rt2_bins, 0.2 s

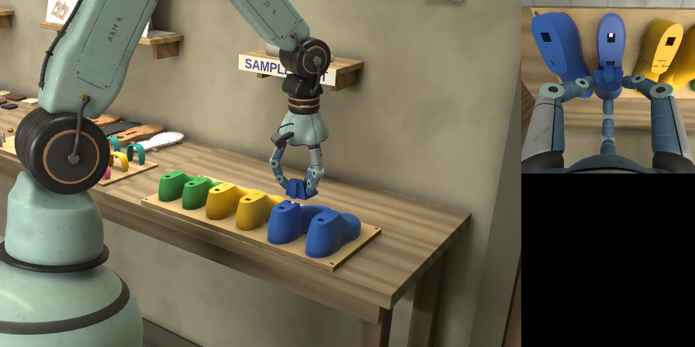R 387 -177 109, 6 -1 -100, 49 87 2, 39, tips 0 -30 146, 26 15 146, -19 11 144. Base. Camera -596 -747 552, 77 53 -35, 57 -82 3

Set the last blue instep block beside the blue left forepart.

0 127 129 125 128 128 128 212 128 128 128 128 128 128 128 128 128 128 128 128
